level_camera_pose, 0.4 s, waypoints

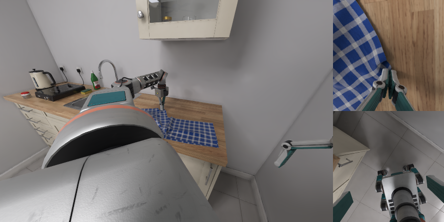R 316 260 100, 0 100 0, 41 0 -91, 144. L -35 459 813, 0 100 0, 64 0 77, 2. Camera 1392, 0 51 86, 100 0 0
R579565275500600500541500409144 L491615453500600500564500577002

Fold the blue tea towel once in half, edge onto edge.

L490610451500600500564500577000
